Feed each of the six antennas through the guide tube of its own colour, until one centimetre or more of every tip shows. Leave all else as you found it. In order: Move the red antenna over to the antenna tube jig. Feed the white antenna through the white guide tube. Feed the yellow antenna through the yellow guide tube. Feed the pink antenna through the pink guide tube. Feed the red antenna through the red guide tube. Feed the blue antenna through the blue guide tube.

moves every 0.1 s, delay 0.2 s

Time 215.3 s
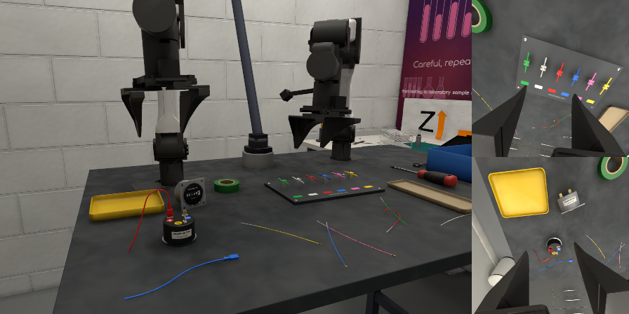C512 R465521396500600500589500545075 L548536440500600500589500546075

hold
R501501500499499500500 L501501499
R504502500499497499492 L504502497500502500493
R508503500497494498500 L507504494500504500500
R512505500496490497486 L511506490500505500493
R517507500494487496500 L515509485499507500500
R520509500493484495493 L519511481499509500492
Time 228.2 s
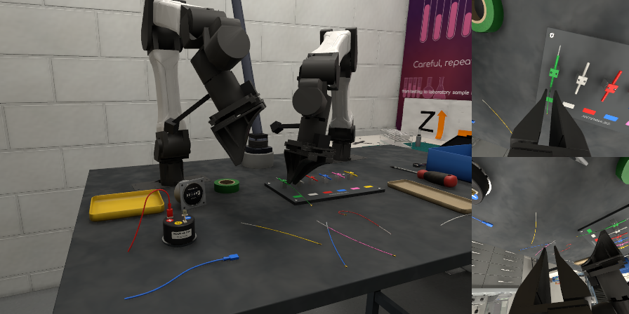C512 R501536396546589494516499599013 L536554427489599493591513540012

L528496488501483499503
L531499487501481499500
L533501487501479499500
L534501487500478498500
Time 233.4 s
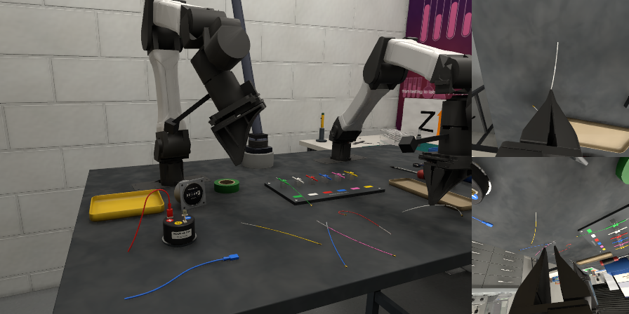C512 R501536396546589494516499599013 L595554397500600495479505598000

L477500508498522501500
L477499508498521501500
L477498506497521502500
L477498505496521502500
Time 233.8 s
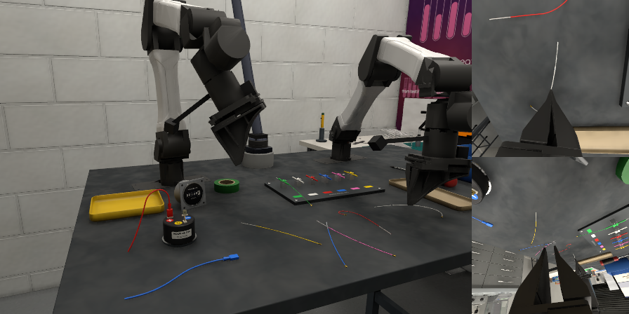C512 R501536396546589494516499599013 L587555399497600492507508599000

L477498505496522502500
L477498506496522503500
L477499506497522503500
L477498505497521503500
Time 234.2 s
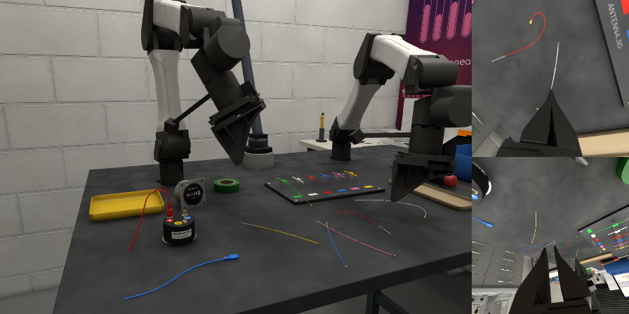C512 R501536396546589494516499599013 L579554402492599489534513593000

L477497504497521503500
L477498505497522503500
L477498505497522504500
L477500507498521504500
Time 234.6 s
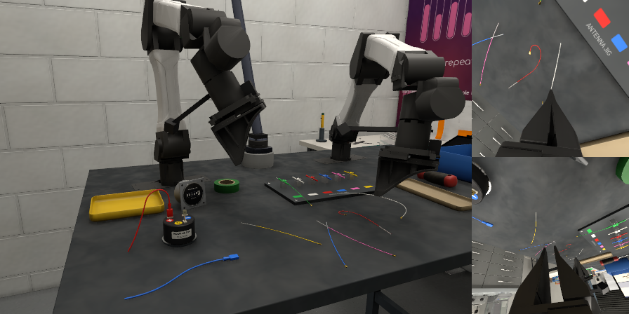C512 R501536396546589494516499599013 L570554404485598489558518580000

L477500507498521504500
L477500507499521504500
L477500507499522504500
L477500507499522504500
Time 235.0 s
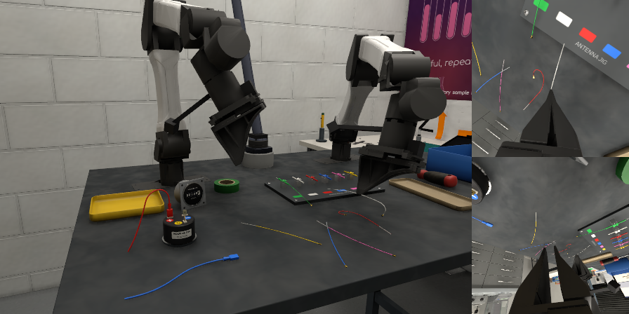C512 R501536396546589494516499599013 L562554406477597491576523561000

L477500507499521504500
L478500508500519503500
L480501508500517502500
L485502509500513501500
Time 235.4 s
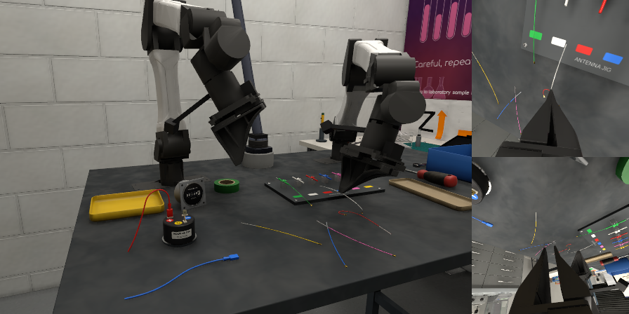C512 R501536396546589494516499599013 L553553409471596498588527538000

L489503510500508500500
L493503509501504499500
L496502507
L498500503500501499500
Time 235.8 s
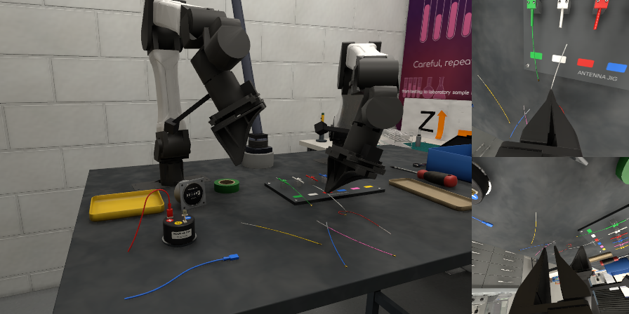C512 R501536396546589494516499599013 L549554413471596502592527527000

hold
hold
hold
L499499502500496499500
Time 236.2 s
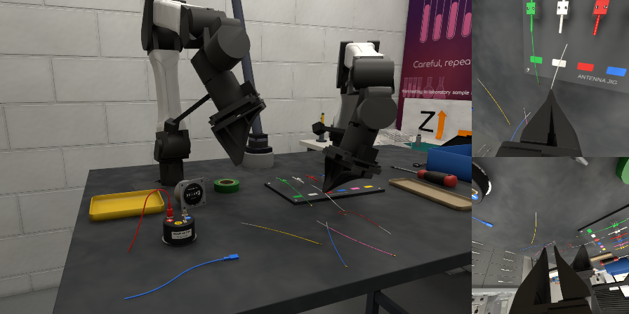C512 R501536396546589494516499599013 L548555413472596502593527527000

L499499503500492499500
L498499502500491500500
L498499502501492500500
L499498501500495500500
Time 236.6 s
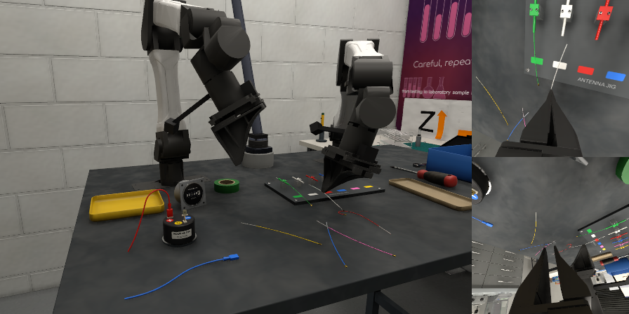C512 R501536396546589494516499599013 L548555414472596500591526533000

hold
L500500501500499500500
hold
hold
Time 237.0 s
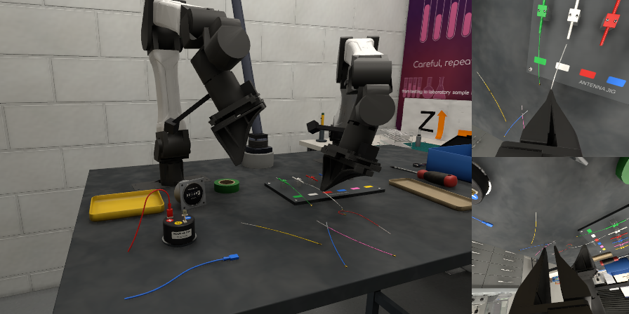C512 R501536396546589494516499599013 L548554414472596499589526538000

hold
hold
L499499501
L498499502
L498499502
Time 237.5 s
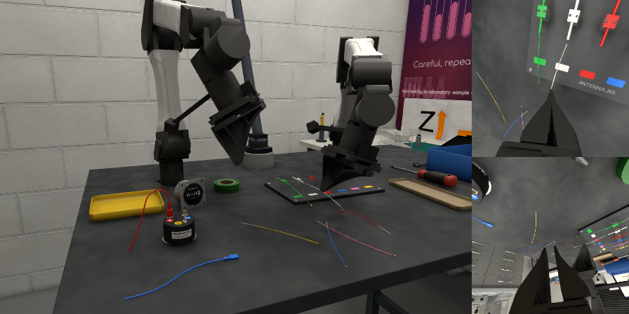C512 R501536396546589494516499599013 L548554415472596499589526538000

hold
hold
hold
hold
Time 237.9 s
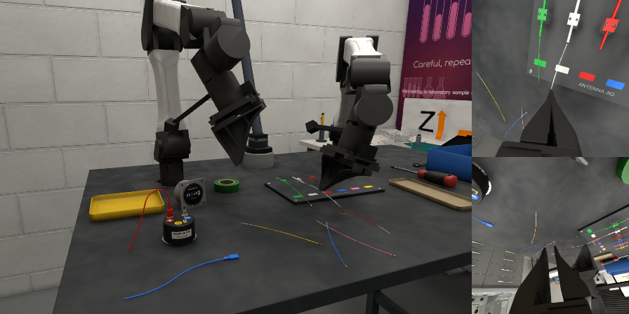C512 R501536396546589494516499599013 L547554415472596499589526538000

L499500502
L499501505
hold
L500500502
hold
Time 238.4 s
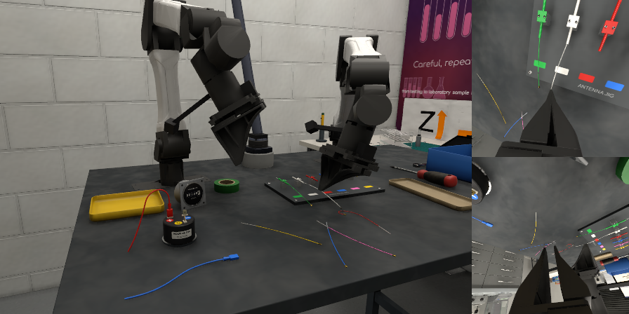C512 R501536396546589494516499599013 L547554416472596499589526538000

hold
hold
L500500503
L500500507
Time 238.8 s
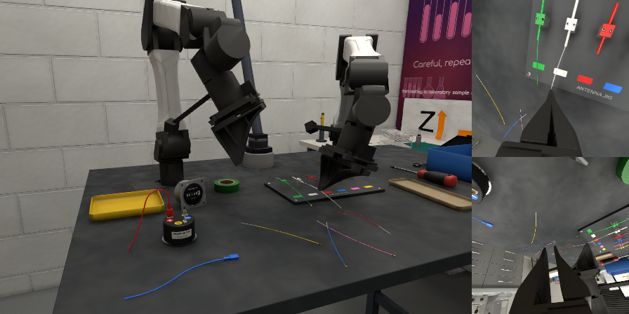C512 R501536396546589494516499599013 L547555417472596499589526538000

L500501511
L499502514
L497502515
L496501515
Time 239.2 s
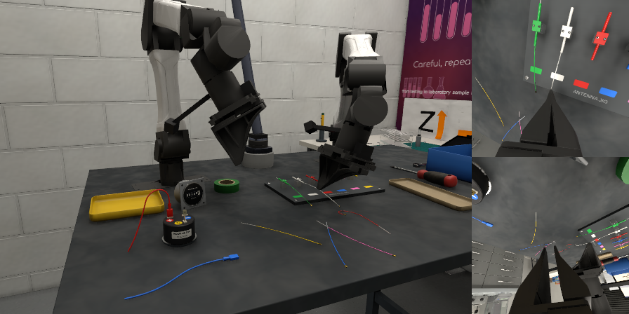C512 R501536396546589494516499599013 L547555420472596499589526538000

L495501514
L494501515
L494501515
L494501515
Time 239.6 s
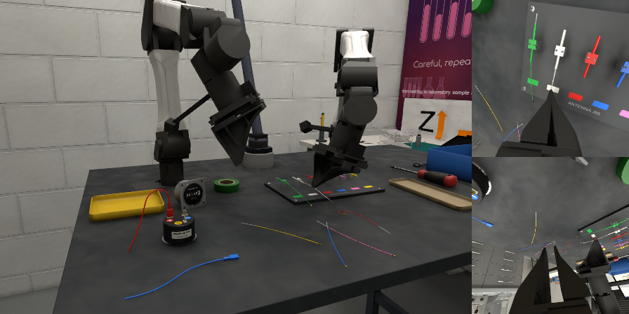C512 R501536396546589494516499599013 L545556426472596499589526538000

L496500512
L497500509
L498500505
hold
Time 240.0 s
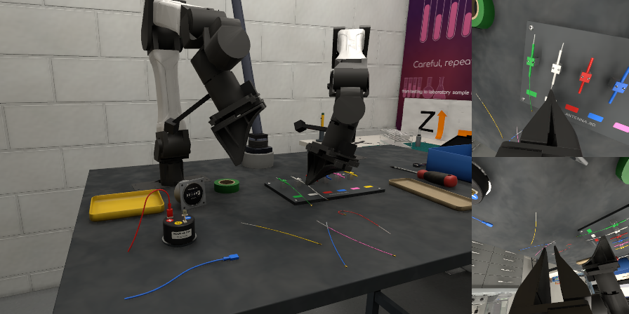C512 R501536396546589494516499599013 L543556431472596499589527538000

hold
hold
hold
L501499500499500499510
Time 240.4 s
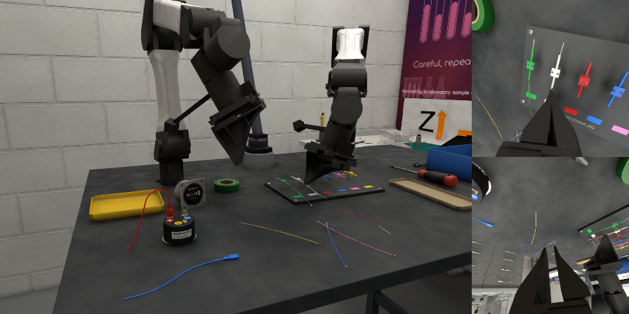C512 R501536396546589494516499599013 L543556431472596500589526538000

L501499500499500499509
hold
L500500499500499500500
hold
L499500500500500500500
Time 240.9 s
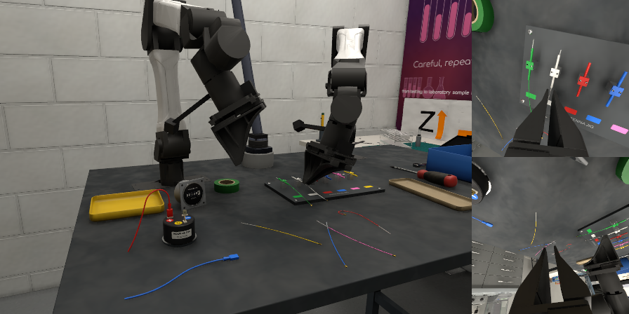C512 R501536396546589494516499599013 L543556431472596499589526538008

hold
L500499499
hold
L500500500
L500501500500500500503
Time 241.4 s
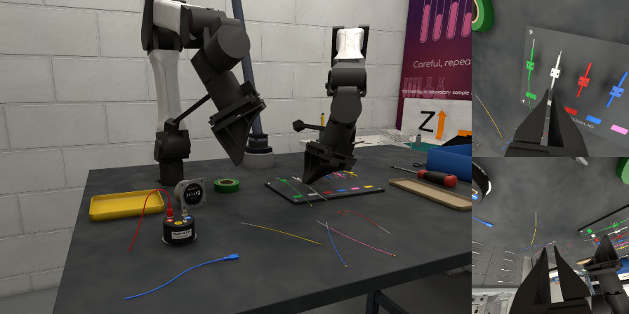C512 R501536396546589494516499599013 L543556431472596499589526538008

hold
L500500500
hold
hold
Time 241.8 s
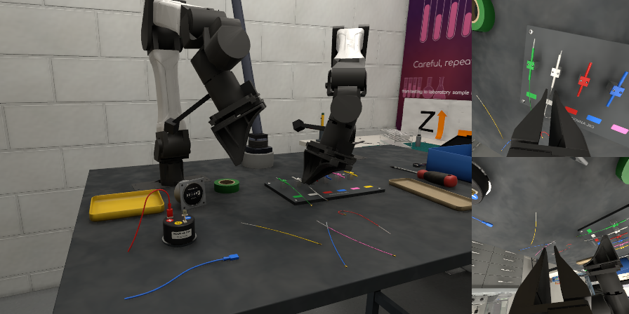C512 R501536396546589494516499599013 L543556431472596499589526538011

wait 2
L501497498499500499503
L502494495499500497500
L505493491497500493500
L506494488495501488500
L506497489495501487500
L505498492496500490500
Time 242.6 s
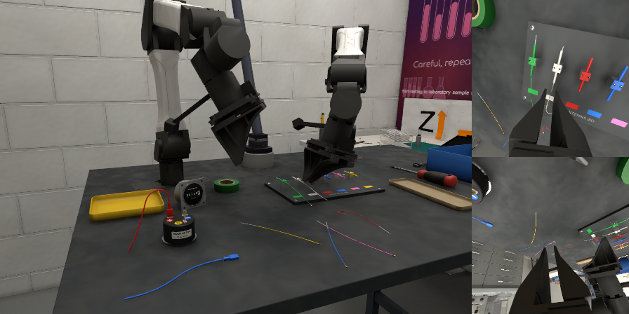C512 R501536396546589494516499599013 L544554429478597496590522537014

L503500496498500494500
L501500498499500497500
hold
hold
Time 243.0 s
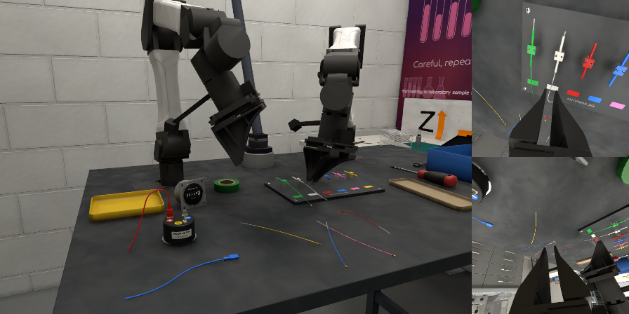C512 R501536396546589494516499599013 L546553426489599492593513535014

L500502500502501498500
L500504499503502496500
L500507498505504495500
L500508497505504495500
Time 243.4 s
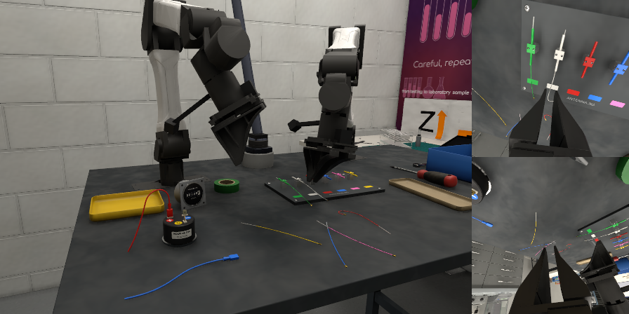C512 R501536396546589494516499599013 L546553426491599493593511535014

L500508498504503496500
L500507499
L500506500
L500505500
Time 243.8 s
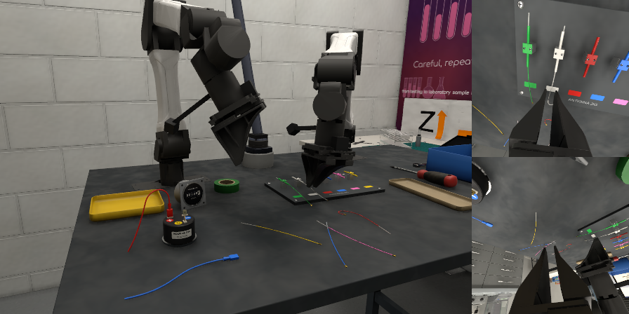C512 R501536396546589494516499599013 L545556425497600498595504531014

hold
hold
hold
L500502500500501499486
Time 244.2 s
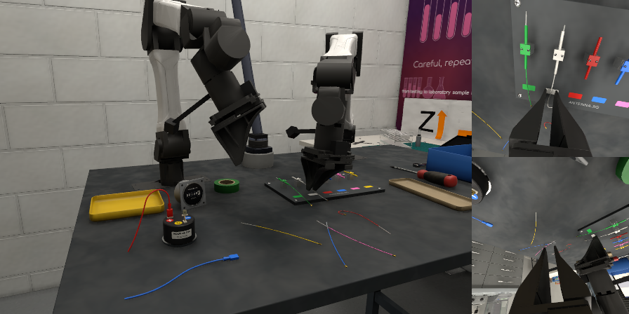C512 R501536396546589494516499599013 L545557425497600498595504531014

hold
L500501500500500500500
hold
hold
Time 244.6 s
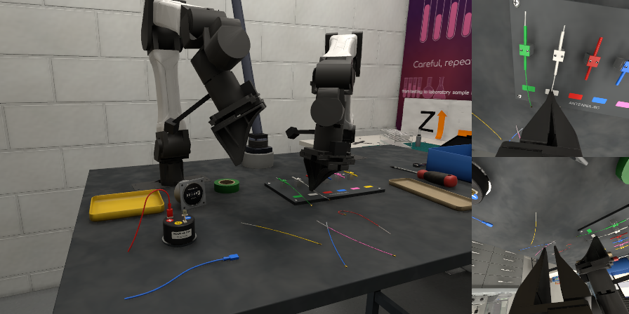C512 R501536396546589494516499599013 L545558425497600498595503531000

hold
L499499502
L498498506
L498498510
L497497513
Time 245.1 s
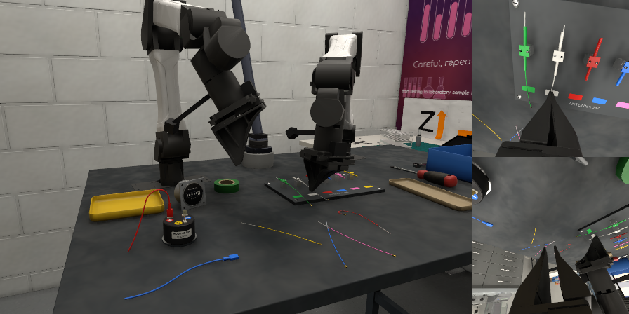C512 R501536396546589494516499599013 L545558426497600499595503531000

L496498512
L496498510
L498499506
hold
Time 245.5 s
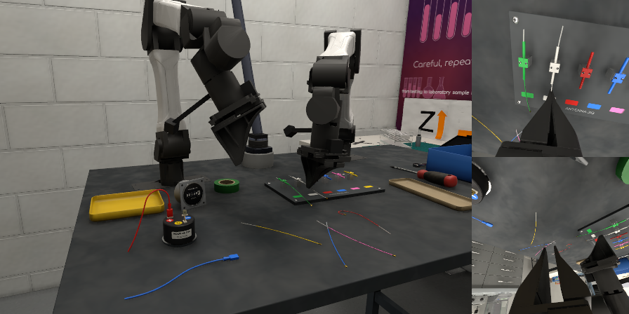C512 R501536396546589494516499599013 L544557430497600498595504531000

hold
hold
L500500500499500500510
L500500500499500500509
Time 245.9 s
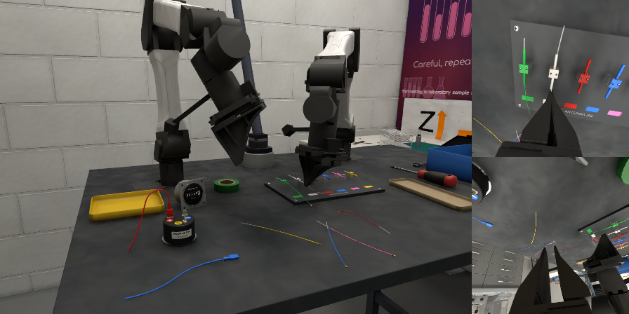C512 R501536396546589494516499599013 L544557431497600499595503531000

hold
hold
L500499500
hold
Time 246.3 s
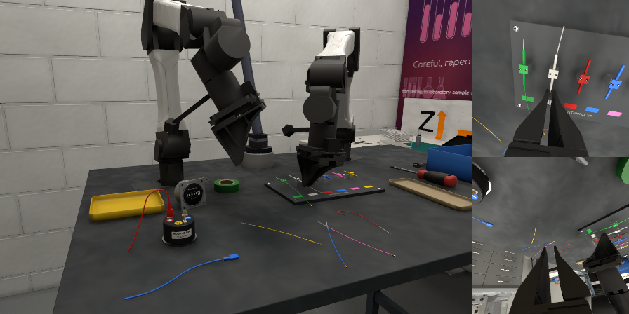C512 R501536396546589494516499599013 L544557431497600498595504531008

hold
hold
R501501499500500500500 L501497499500500500505
R503503498500501501500 L504493498500501500500
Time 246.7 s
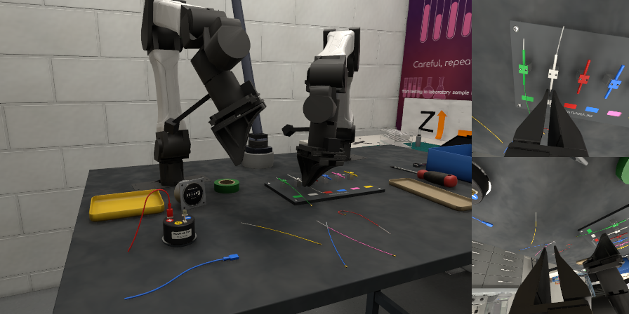C512 R501536396546589494516499599013 L544557431497600498595504531008

R505505496500502503500 L510489499498503499500
R506506494500504504500 L518488500497506499500
R508508492501505506500 L529487503495510499500
R509511490501506507500 L538487504493514499500
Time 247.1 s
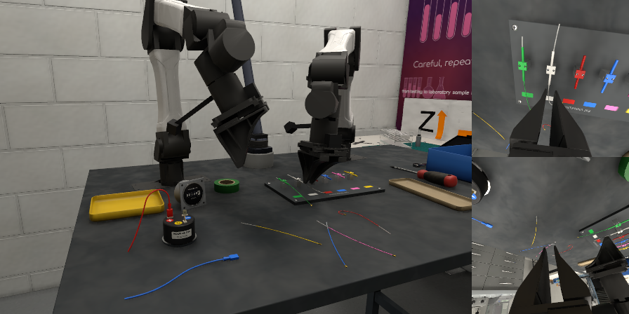C512 R502537395543590493518499598013 L547554431497600496596504527013

R511512489501507508500 L544487506492516499500
R511512489502508508500 L548488507492517500500
R512512488502508508500 L550489508491517500500
R512513488502508508500 L550489509491518500500
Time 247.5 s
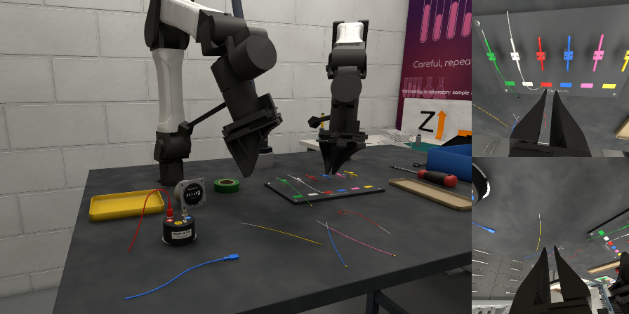C512 R506542391533594492526499596013 L563549432496599487600505508013

R512513488502508508500 L549489509491518501500
R512513489502508508500 L549490509492518502500
R511512489503507508500 L548490509492518502500
R511512489503507508500 L549490509492518503500
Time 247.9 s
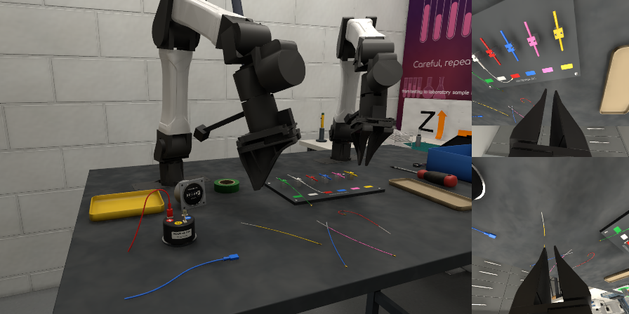C512 R510546387522597492536499593013 L581545435491597477599506485013

R512512489503508509500 L549490509491518503500
R512513490503508509500 L549490509491518504500
R511513490504508508500 L548489508492518504500
R510512491504507507500 L548489508493518505500
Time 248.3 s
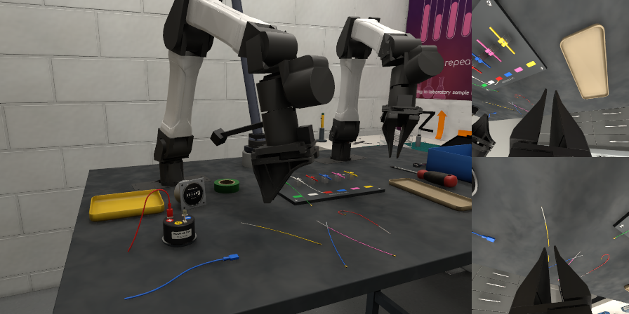C512 R514551383511599494545500589013 L600542438481594470592506462013

R509510492503506506500 L543490508493517505500
R508508493503505505500 L537492508494515504500
R506506495502504504500 L527494506496511503500
R503505496 L519496504497507502500
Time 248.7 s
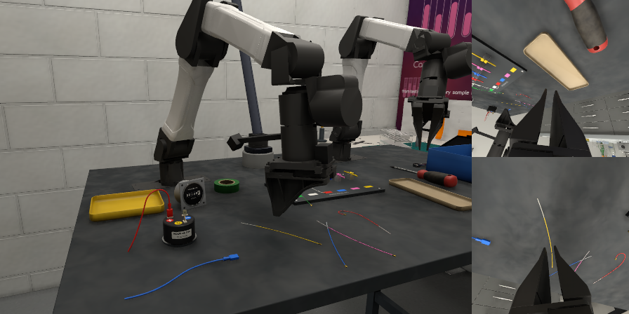C512 R518554380503600499552500585013 L616538441469590468582507443013

R501503498 L510498502498504502500
R501501499500501501500
hold
R500500500
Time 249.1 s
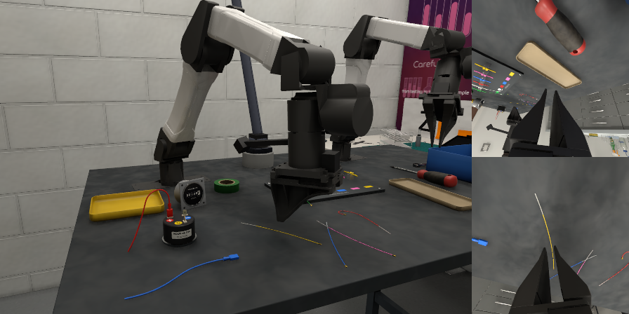C512 R519556379501600499554500584013 L621537442465588467578507437013

R500501500
R499506501
R499510502
R499515502500501500500
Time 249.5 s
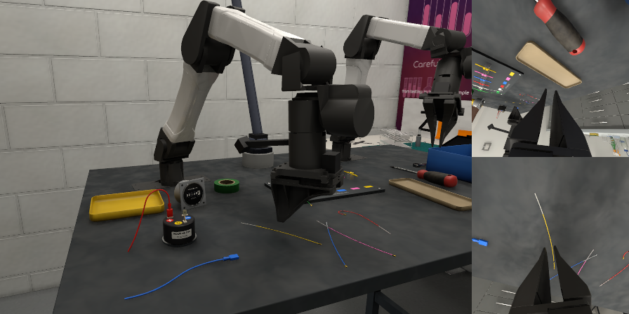C512 R519556379500600499554500584013 L621537442465588467578507437013

R499517501
R500515500
R500511500
hold
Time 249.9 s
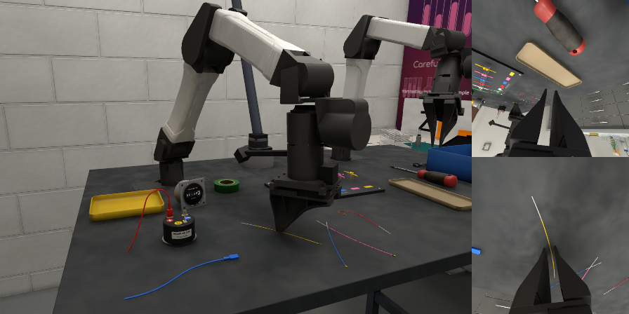C512 R518562379501600500555500584013 L621537442465588467578507437013

R500506500501500501487
hold
R501506501501501500500
hold
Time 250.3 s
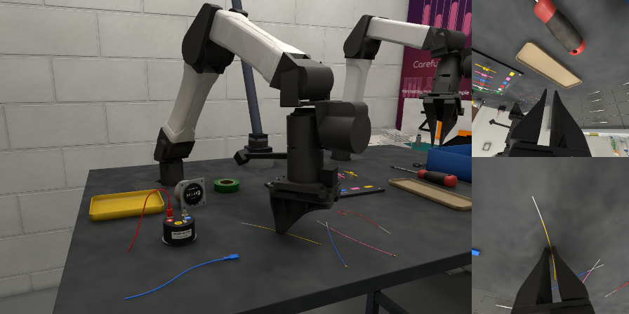C512 R518562379500600500554500584000 L621537442465588467578507437013

hold
hold
hold
hold
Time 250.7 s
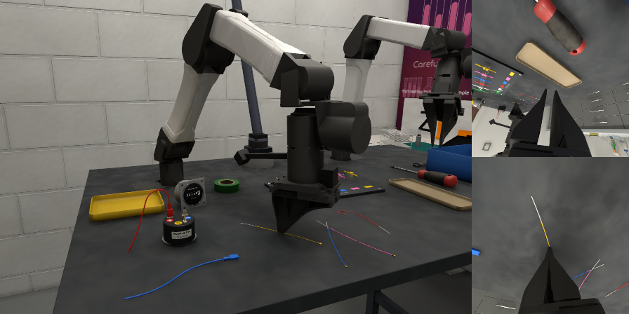C512 R518562379500600499555501584000 L621537442465588467578507437013

hold
hold
hold
hold
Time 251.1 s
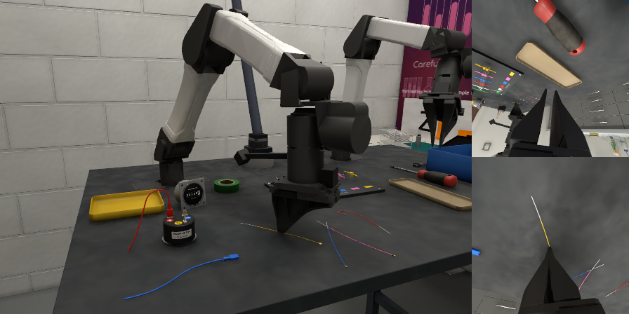C512 R518562379500600499555501584000 L621537442465588467578507437013

hold
hold
hold
hold
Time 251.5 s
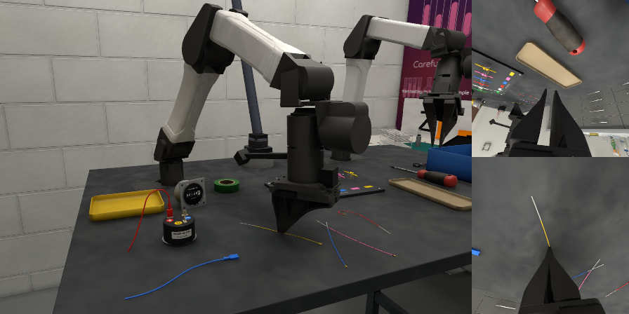C512 R518562379500600499555501584000 L621537442465588467578507437013

R502502502501502500500
R504498504500503500500
R508492506500506500500
R513485509501508500500
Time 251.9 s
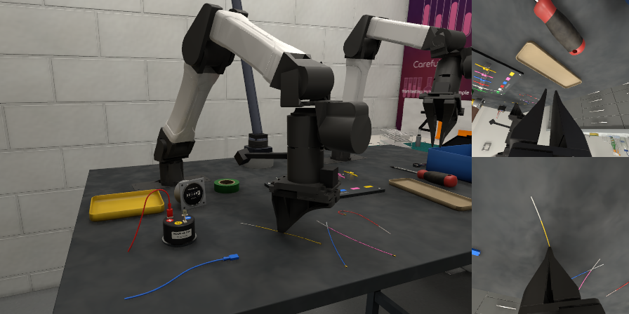C512 R519561379500600499556501583000 L621537442465588467578507437013

R520482513502510500500
R527484517503512499500
R535490522504513499500
R541494526505514498500
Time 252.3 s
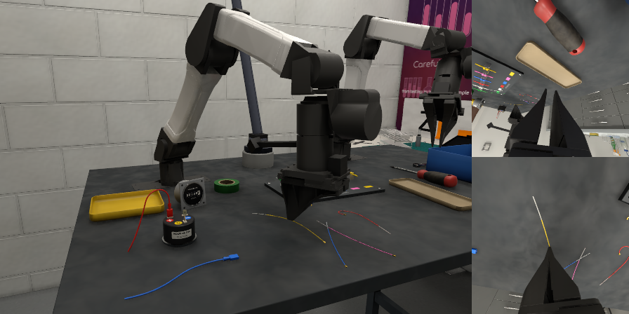C512 R526556384500600501566499576000 L621537442465588467578507437013

R545498529506514497500
R546501531506514497500
R546502531506514497500
R546502530506515496500
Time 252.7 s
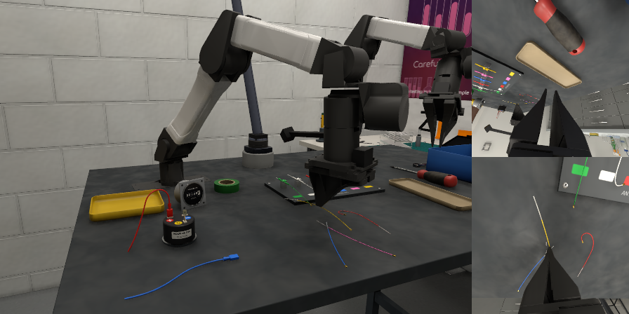C512 R542554394504600508578492562000 L621537442465588467578507437013

R547501530506515496500
R547501530506515496500
R546500530505514496500
R547500530505514495500
